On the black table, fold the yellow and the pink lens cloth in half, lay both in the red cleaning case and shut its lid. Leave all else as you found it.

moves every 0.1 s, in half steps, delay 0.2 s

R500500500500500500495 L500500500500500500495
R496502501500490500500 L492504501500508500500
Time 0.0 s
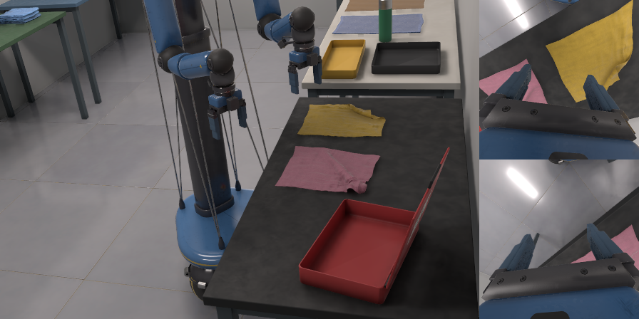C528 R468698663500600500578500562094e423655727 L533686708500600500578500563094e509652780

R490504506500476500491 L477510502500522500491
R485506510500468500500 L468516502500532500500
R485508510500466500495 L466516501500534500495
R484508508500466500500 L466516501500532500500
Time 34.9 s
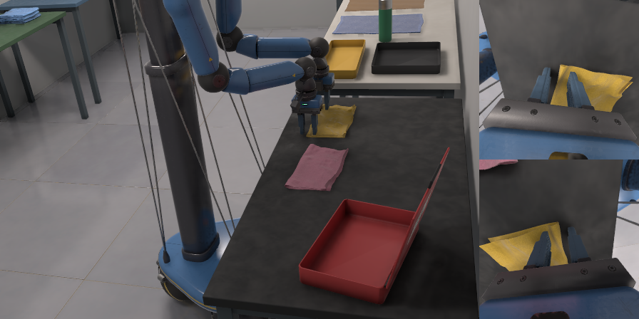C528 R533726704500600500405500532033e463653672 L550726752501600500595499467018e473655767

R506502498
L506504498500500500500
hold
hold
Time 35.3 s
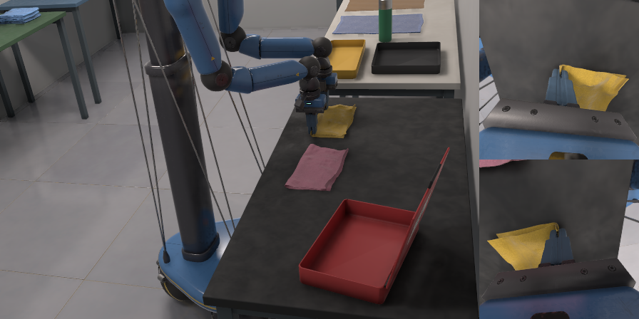C528 R536726704500600500405500532003e464653672 L551726752500600500595500468002e474655767

R499508498
R501492497497500499500 L506488498499500498500
R504466494497500497500 L511462496498500494500
R509436490497500493500 L512432491497500493500
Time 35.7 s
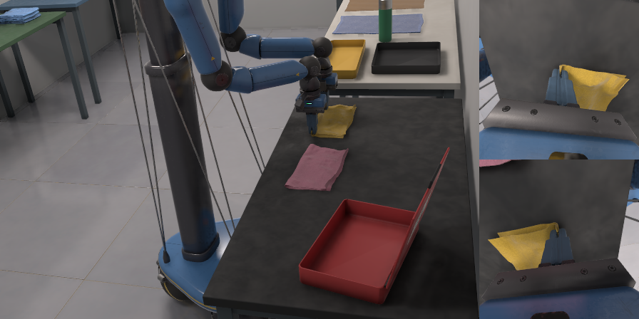C528 R536725704501600500405501532003e463653672 L552726752500600500595500468002e474655767

R509410484496500489500 L509410484496500489500
R506400476495500487500 L506400476495500487500
R504398473494500485500 L504396473494500485500
R505398470494500485500 L505398470494500485500
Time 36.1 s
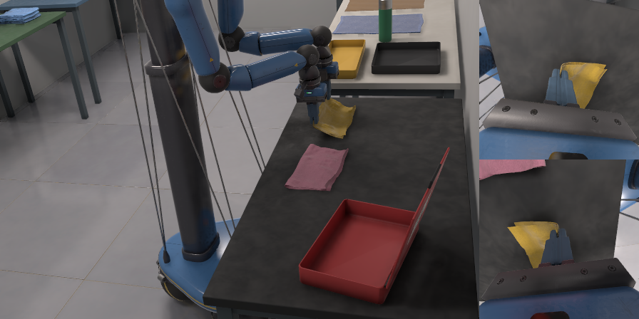C528 R538710701507600498406508532003e460654670 L554710749508600497594492468002e471654768

R508398467494500485500 L507398469495500487500
R515408456495500487500 L515408457495500487500
R520426436496502489500 L522426436496502489500
R526450419 L530452417
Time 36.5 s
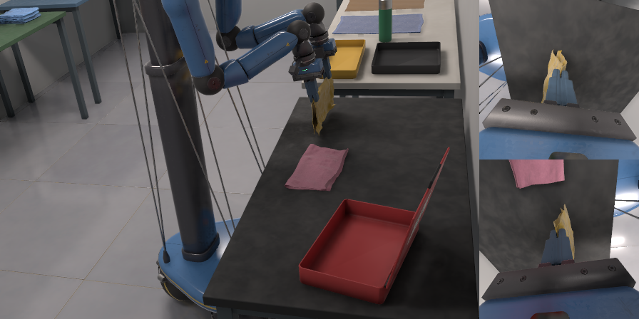C528 R539688694519598494407520532003e458654669 L556688742519598493593480469002e473655769

R532476408497502497500 L536476406499502498500
R537492402497502499500 L538492401499502498500
R536498400 L538498401499502498500
R535498403499504498500 L538498401
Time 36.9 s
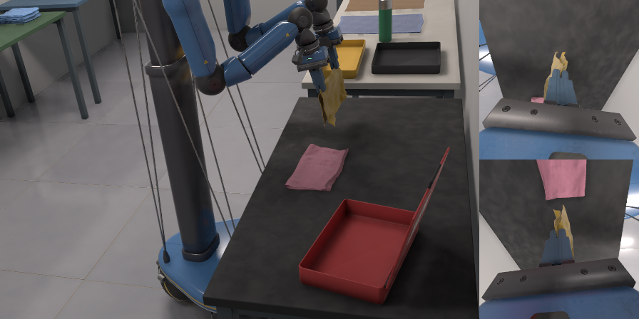C528 R545679676522597492408524532003e461654667 L562679724522597492592476467002e488655763

R534498405 L538496401498504501500
R534498405 L537496404
R535496403498502501500 L537498402499502498500
R535496403498504501500 L538498401499502498500
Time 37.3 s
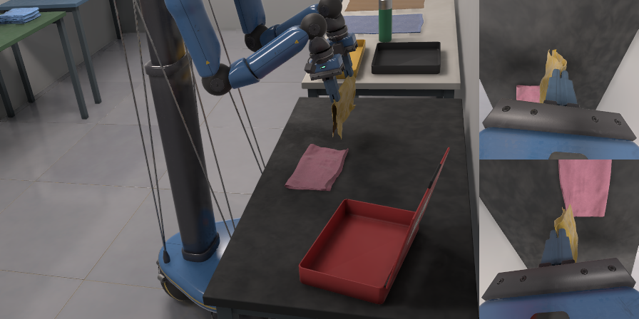C528 R553678654523597492409524534003e467653663 L571678702522597492591476466002e502652751

R533498403 L538498401
R533498403499502498500 L538498401498504501500
R533496403499502498500 L539496403
R533496403 L539496403499502498500
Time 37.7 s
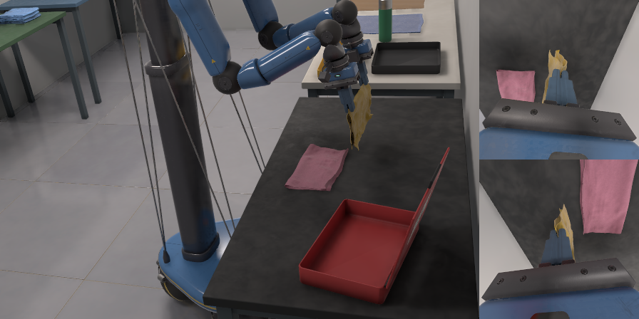C528 R560678633522597491410524535003e476649656 L579678680522597492590476465002e513645736

R535496403500504500500 L538496401499502498500
R535496404 L539498403499502498500
R534496405 L539498403497504499500
R529498411497502499500 L536498411
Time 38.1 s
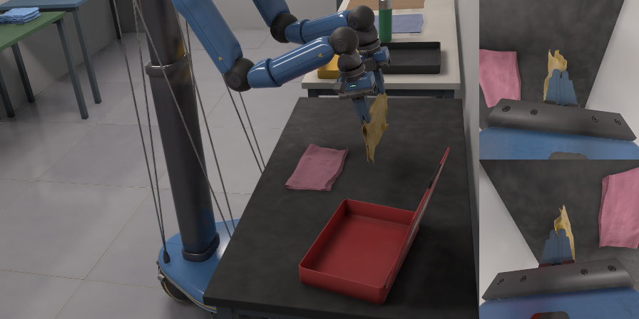C528 R568677611522597491410523538003e487643645 L587677658522597491590476463002e523633720

R525496428 L529496426
R516496453499502498500 L520496453499502498500
R505496481 L509498484
L500500500
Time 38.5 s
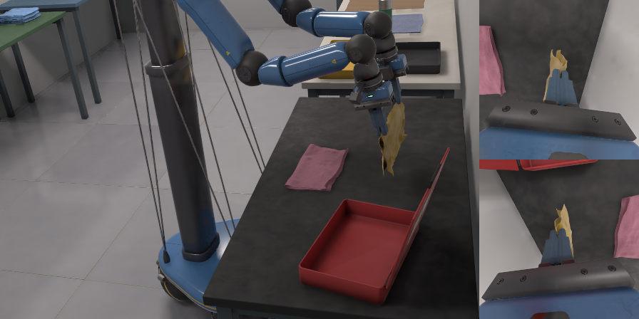C528 R574677593522597491411524538003e494636637 L594677640522597490589476462002e531616707

hold
hold
hold
L502500499
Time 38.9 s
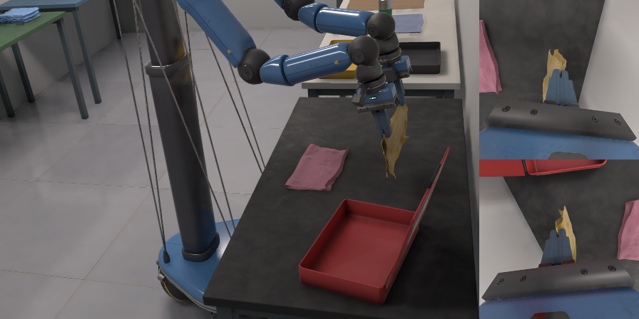C528 R574677592522597490411524539003e494636637 L595677639522597490589475461002e531616707

L502500499
hold
hold
hold
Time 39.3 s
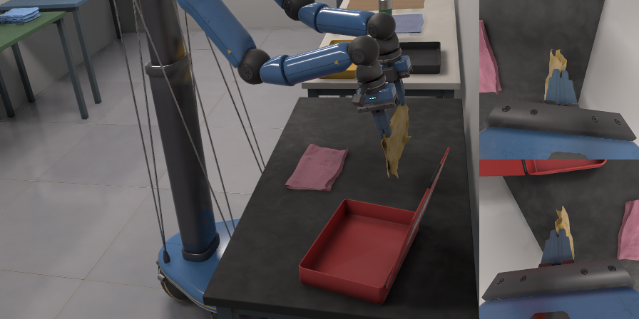C528 R575677592522597491411524539003e494636637 L595677639522597490589476461002e531615707

L500500500
hold
hold
R500500500 B501498500
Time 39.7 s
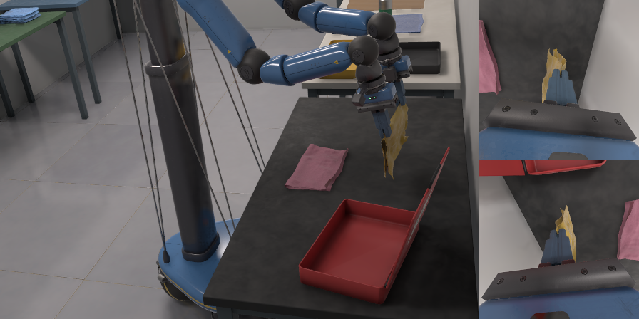C528 R574677592522597491411524539003e494636637 L595677639522597490589475461002e532615706

B502492499
B505481497
B508469495
B511459493
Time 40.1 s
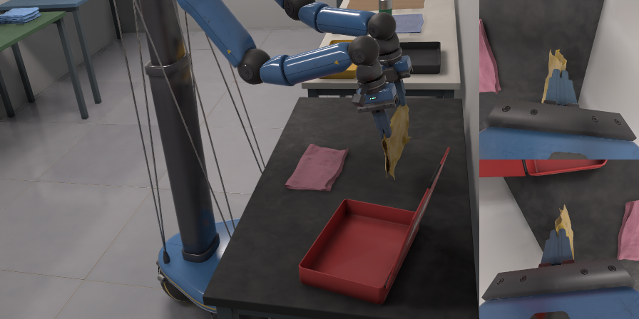C528 R574677590522597490411524539003e493636633 L595677637522597490589475461002e531615702

B513451492
B515445491
B516441490
B516439490
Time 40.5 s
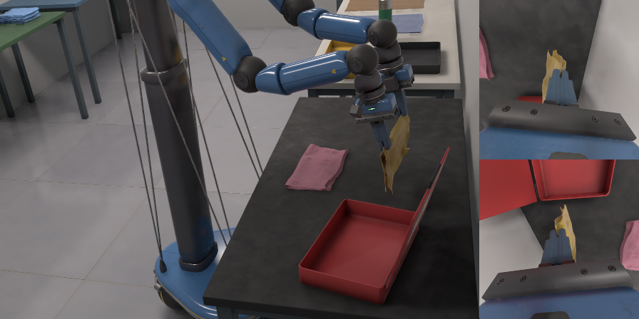C528 R569677567522597490412524541003e488636610 L591677613522597489588476459002e528615679

B516438490
B516440490
B515444490
B513450491
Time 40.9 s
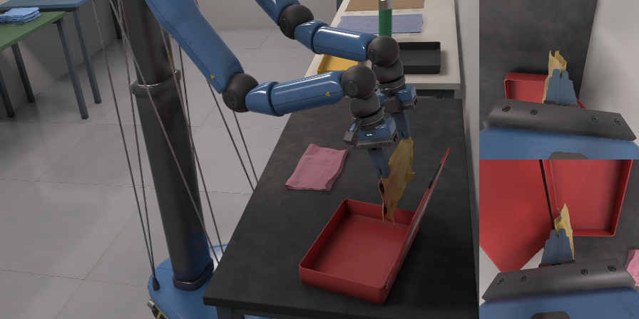C528 R562677539522597489413524543003e483636588 L585677585522597489587476457002e525615656

B511457493
B509466495
B507476496
B504487497
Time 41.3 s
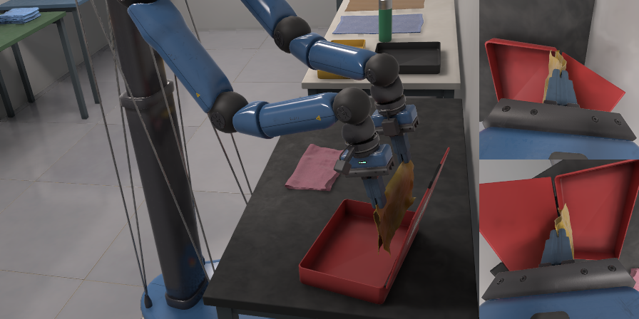C528 R554678510522597489414524546003e476636560 L578678554522597489585476454002e520615626

hold
hold
hold
hold
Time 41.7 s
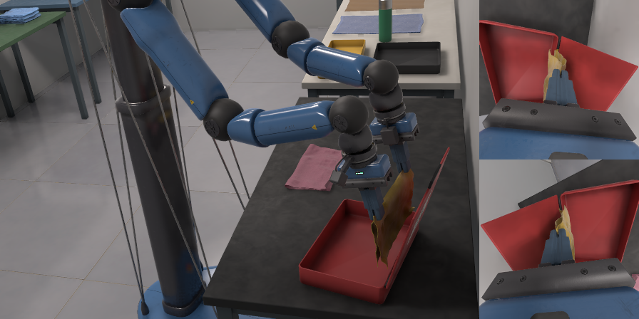C528 R552677504522597489415524546003e475636556 L576677549521597488585476453002e519615623

hold
hold
B500500500
hold
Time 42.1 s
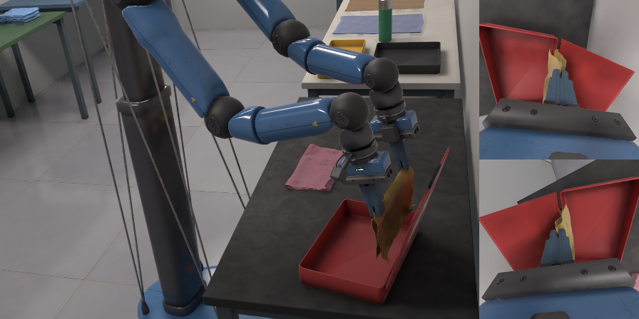C528 R552677505521597489415524546003e475636556 L577677550521597488585475454002e519615623

hold
hold
hold
hold
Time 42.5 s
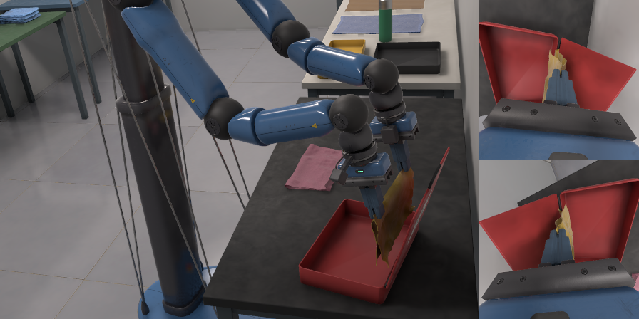C528 R552677505521597489415524546003e475636557 L577677550521597488585476454002e519615623

hold
hold
hold
hold
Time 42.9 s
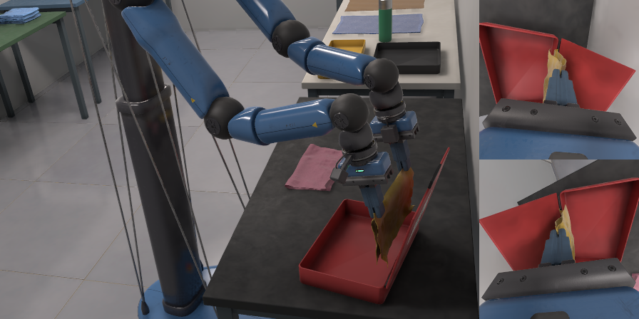C528 R552677505522597489415524546003e475636557 L577677550521597488585476454002e519615623

R497524499495502493500 L499524498497500493500
R496554495492502486500 L496552495492502486500
R486574497492502484500 L488572496492502486500
R477578502493502488500 L481578501493502488500
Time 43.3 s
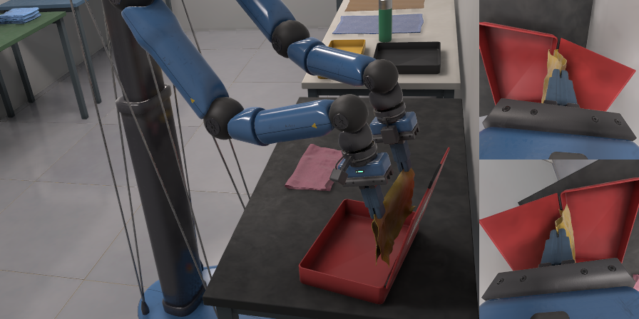C528 R552681505524596486416528546003e472639559 L576681549525596487584472454002e517618624

R466576513 L468578512
R459570522501500502500 L458570523501500502500
R451566528507500512500 L451564528507500512500
R445562530513500521500 L448562531513500521500
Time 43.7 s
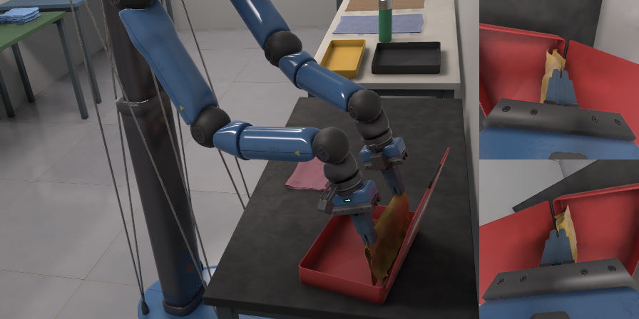C528 R546698506531594483418535546003e463645564 L571698551531594483582465454002e512626628

R445558530514500525500 L446560532514500525500
R445558530515500526500 L445556530515500526500
R449552529511500523500 L449550529513500521500
R452546525508500516500 L453544527508500516500
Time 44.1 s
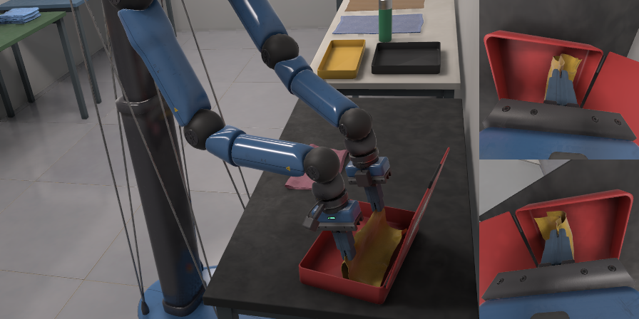C528 R534712513516598492414518548003e461646565 L559712558516598492586482452002e513623625

R458540523 L458540525
R467532519 L467532519
R481518512 L479520513
hold
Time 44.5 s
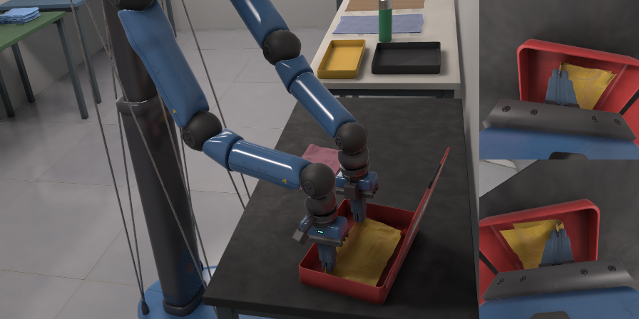C528 R525722518507600497413507549003e457649568 L550721563506600497587493451002e511625626

R500502500501500502500
hold
hold
R500498500
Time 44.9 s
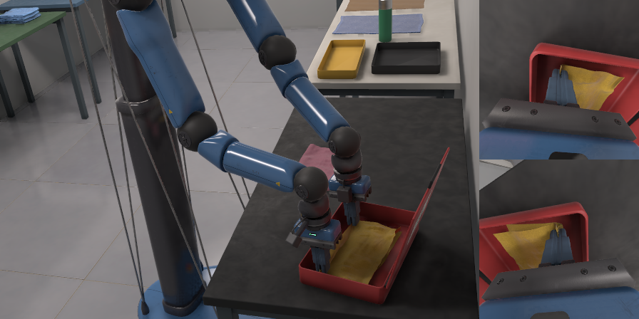C528 R523723520506600497413507549003e457649568 L548723564507600496587493451002e510625627

hold
L499498503
L499498503
hold
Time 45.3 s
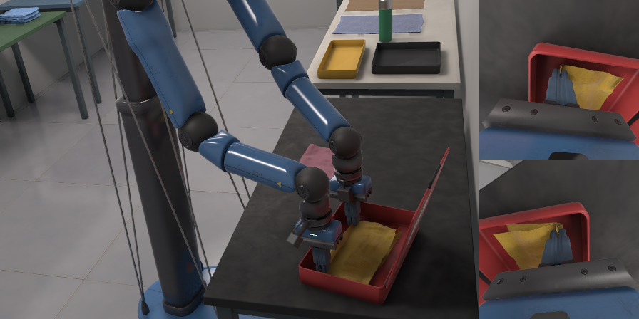C528 R523723519506600497413507549003e457649568 L548723564507600497587493451002e510626627

hold
R498498501500500500510 L498496501500500500510
R496494501500500500520 L498492501500500500521
R494484502 L497484503
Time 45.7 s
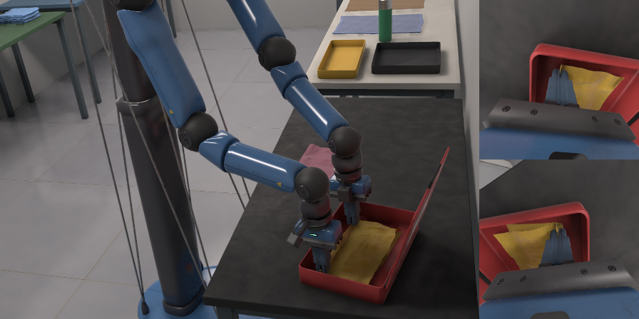C528 R523723519506600497413507549003e457649568 L548723564506600497587493451002e509627628

R494470502500500500525 L495470504500500500525
R496446501499500498500 L494446502
R496426506497500499512 L496426506499500498508
R495424526497500497500 L493424526499500496500
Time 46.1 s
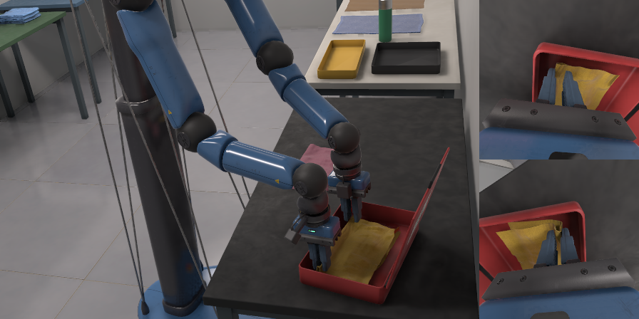C528 R523720520506600497413507549020e455649569 L548719564507600496587493451023e507631632

R495434552499498496500 L488436552499498496500
R492462578500496500500 L487464581500496500500
R489492599501496504500 L484492601501496502500
R490508607501496504500 L482508608501496504500
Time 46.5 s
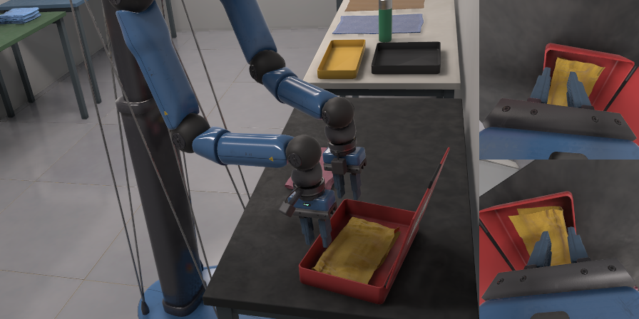C528 R521703527509599495413510548032e449652576 L546702572509599495587490452031e500643647

R490508605503496501500 L482510608503496503500
R489508603503496503500 L482510606503496503500
R489508603503496503500 L482508606503496503500
R490508605503496501500 L482508606501496504500
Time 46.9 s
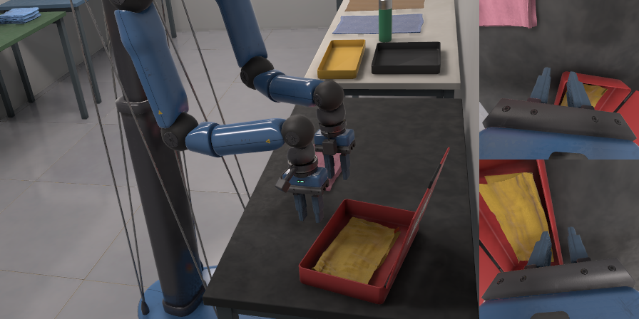C528 R519704550507600496411508545032e441654584 L542703596507600496589492455031e491652665

R487508604501496504500 L482508606501496504500
R487506604501496504500 L482508606503496503500
R490506605503494503500 L482508606503496501500
R490508605 L482508606503496501500
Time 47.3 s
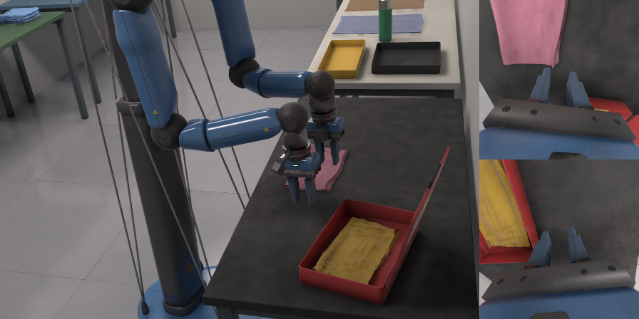C528 R517706573504600497410505543032e435655588 L538705619504600497590495458031e481655681

R490508605503496501500 L483508605503496503500
R490508605503496503500 L483508605501496504500
R490508605503496503500 L482508606501494504500
R490506605503496503500 L482508606
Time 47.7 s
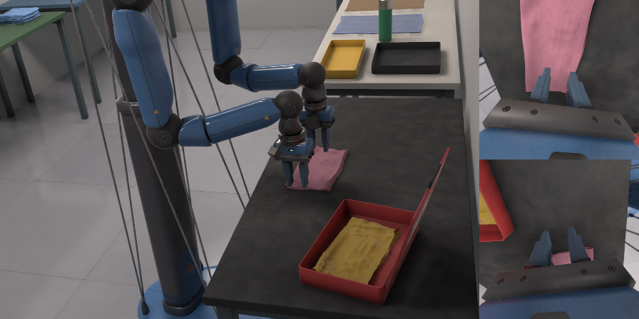C528 R514707596503600498408504539032e434655589 L534707643503600499592497460031e467655692

R491506602503496503500 L485506603503496501500
R493506586503496503500 L485506588503496501500
R495506569 L488506569
R498502537503498501500 L496502538503498501500
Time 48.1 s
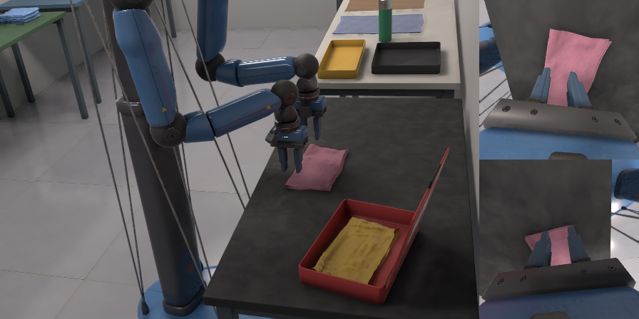C528 R512709618501600499407501537032e437655591 L530708665501600499593499464031e454652693

R498500512
L502500499
R500500500500500500500
hold
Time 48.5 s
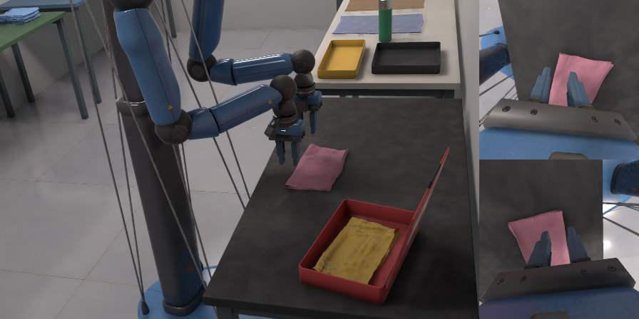C528 R511709625500600500407500536032e439655592 L529709672500600500594500465031e451652692

R500504500 L500504500
R497526499500502500500 L498526501500502500500
R493550498 L497550499500504500500
R490560497500502500500 L499560496500504500500
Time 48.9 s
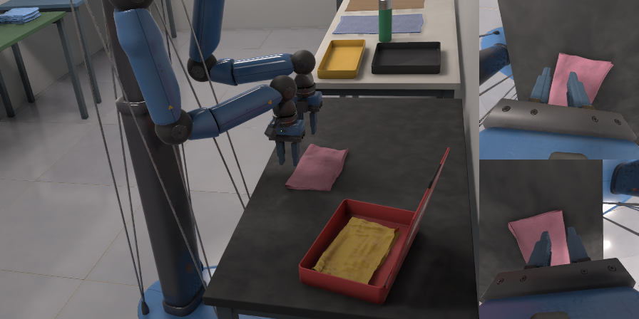C528 R511710625500600500407500536032e438655592 L529710672500600500594500465031e451651692

R492560497500504500500 L499560496
R496550500 L499550498500502500500
R498534501 L500534500
R500518500 L500518500
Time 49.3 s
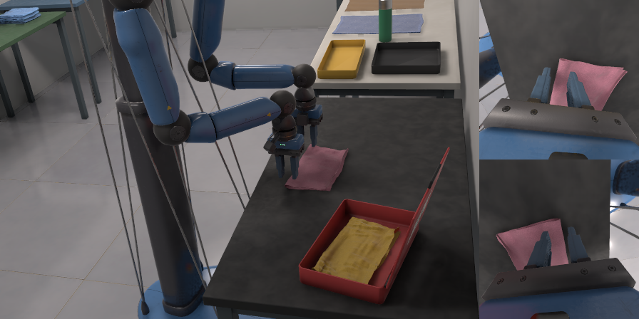C528 R510723625500600500408500538032e438655592 L529723672500600500593500462031e453652692

hold
L498500501
hold
L500500500500500500500
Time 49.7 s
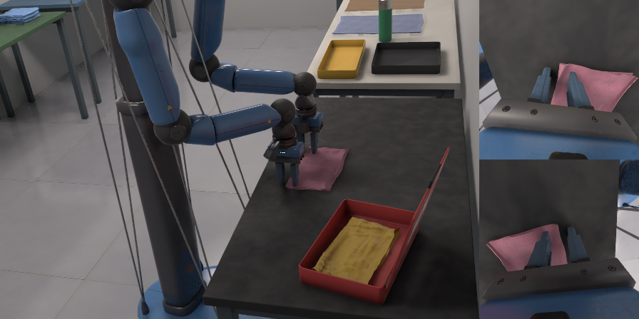C528 R510726625500600500408500538032e438655592 L529726672500600500592500462032e453652692

R500502500500500500485 L502500499500500500484
R506502498 L507500497
R512502493500500500469 L513500495500500500468
R518502491 L517500493
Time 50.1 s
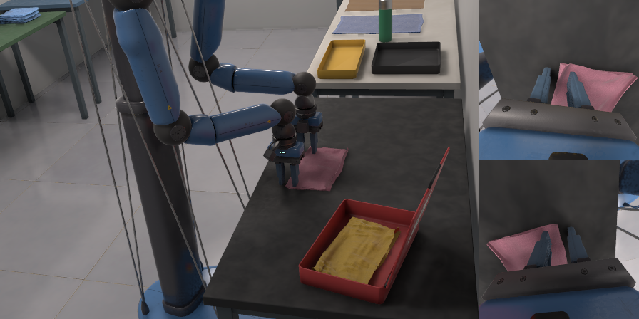C528 R510726625500600500408501538031e438655592 L529726672500600500592500462030e453652691

R519502493 L519500493
R511502496501500502500 L513500495
hold
R503502497 L502500499
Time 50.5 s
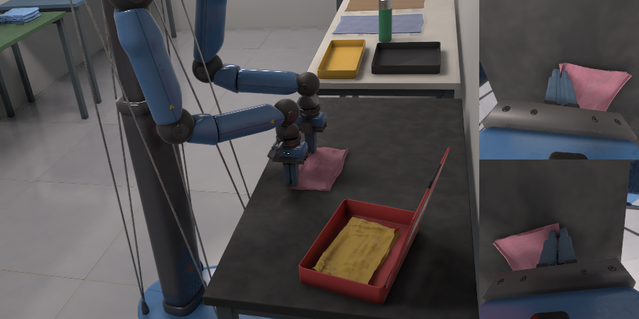C528 R513726624500600500408500538002e441655593 L532726670500600500592500462002e456653691

hold
hold
hold
hold
L504502499
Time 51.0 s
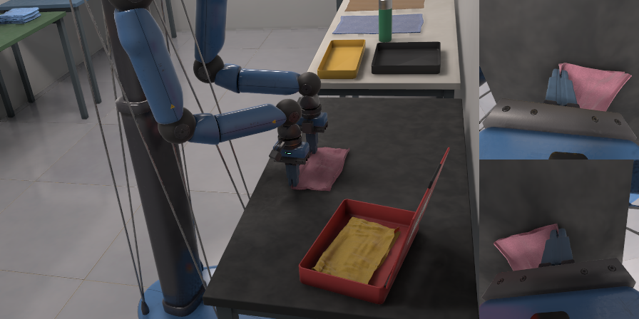C528 R513726623500600500408500538002e441654593 L532726670500600500592500462002e457653691

hold
hold
hold
R505474496499500496500 L507474497499500496500
R510444492497500493500 L512444493497500493500
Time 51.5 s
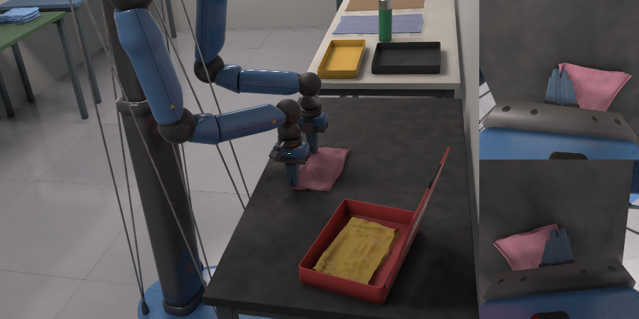C528 R513726623500600500408500538002e441654593 L533726670500600500592500462002e457653691

R512420487496500491500 L509420486496500491500
R512406480496500489500 L509408479496500489500
R509400475495500487500 L509402475495500487500
R509400473492500486500 L511400472495500487500
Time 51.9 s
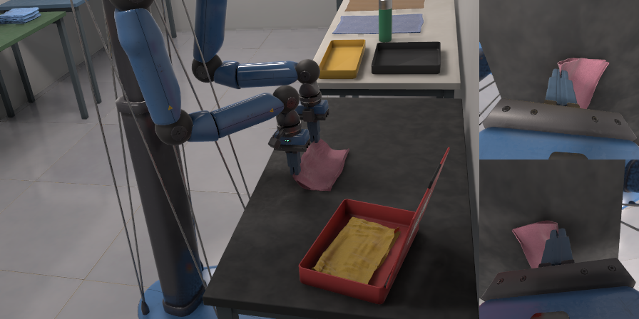C528 R516710620507600498408508538002e438655592 L535710667508600498592492462002e454652692

R512400470492500486500 L512398470492500486500
R514404464493500488500 L515404466492500486500
R519416450493502488500 L519418450496502489500
R523434433496502489500 L526434430496502491500
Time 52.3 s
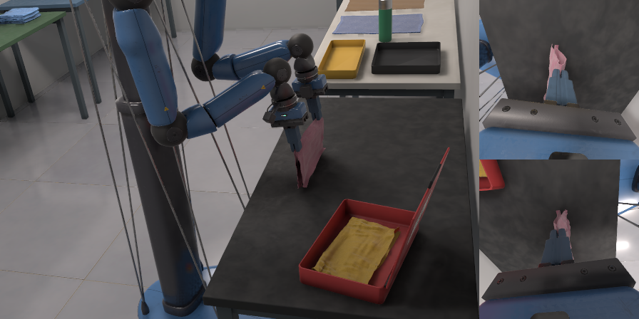C528 R518691615517598494409518537002e436655591 L537691662517598493591482463002e455652694

R529462415498502494500 L533462414498502494500
R532484406497502499500 L535484404497504497500
R530496402497504499500 L534496401
R530498402 L534498401500502500500
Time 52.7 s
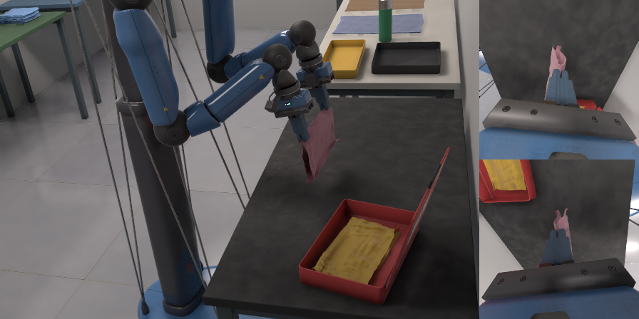C528 R524679597522597491411524538002e439655590 L544679643523597491589475461002e471655689

R529498405499504498500 L534498401499504498500
R529498405 L535498403497504499500
R529498405497504499500 L533498403497504499500
R531498404497504499500 L535496403
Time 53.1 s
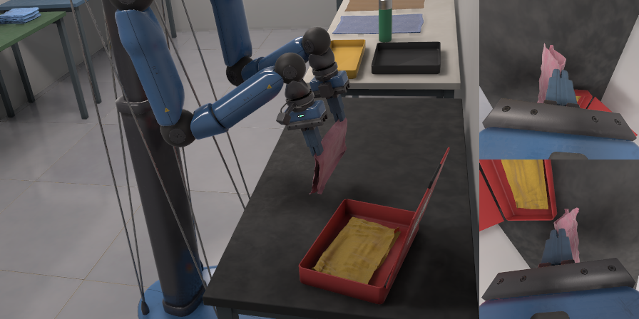C528 R530679575523597491412525540002e444654587 L552678621523597490588475460002e485655677

R531498404 L535498403499504498500
R529498405499504498500 L535498403
R529498405 L535498403497504499500
R529496405497504499500 L535496403497504499500
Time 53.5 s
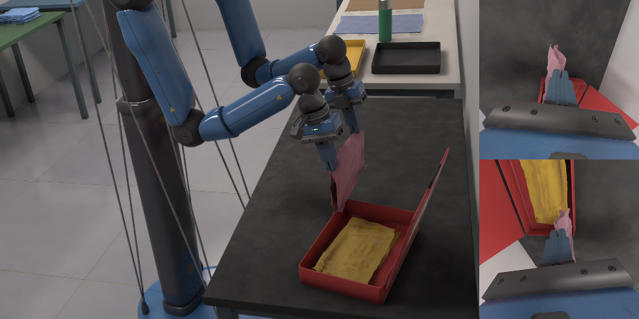C528 R536678556523597490413525542002e451653583 L558678602523597490587475457002e494651666

R529496405497504499500 L535496403
R529498405 L535498403499504498500
R529498405499504498500 L535498403
R529496405499504496500 L535498403497504499500
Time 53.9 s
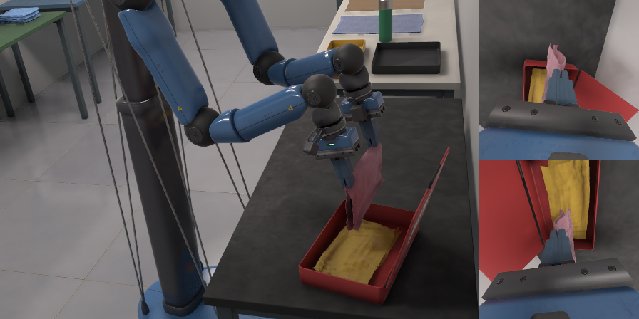C528 R544678532523597488414526544002e462648572 L567678577523597489586474455002e506641646

R528496407 L534496405
R528496412497504499500 L533498410499504498500
R523496422 L529498420
R518496437 L523498437497502499500
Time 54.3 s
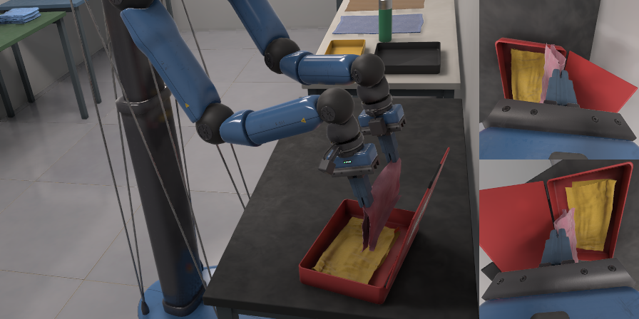C528 R550678512524596487416527546002e471641561 L574677556524596488584474453002e515625629

R510498466 L514498464
hold
hold
R500496504
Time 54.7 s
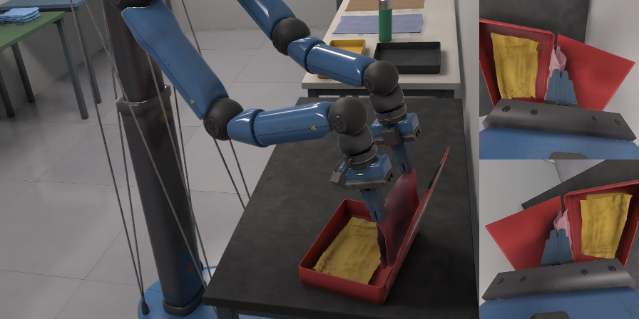C528 R553678503524596487416527547002e475636556 L577677547524596487584473453002e519613621

hold
hold
hold
hold
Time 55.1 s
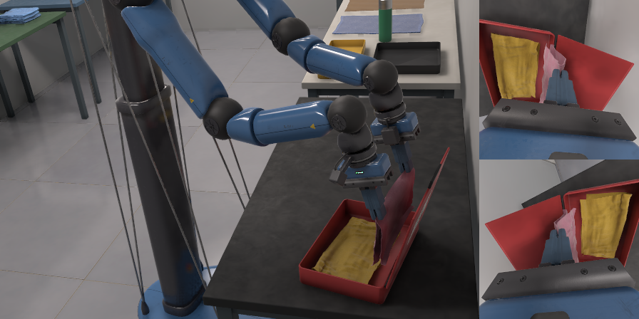C528 R553677503524596486416528547002e475637556 L577677547524596487584473453002e519613621

hold
hold
hold
hold
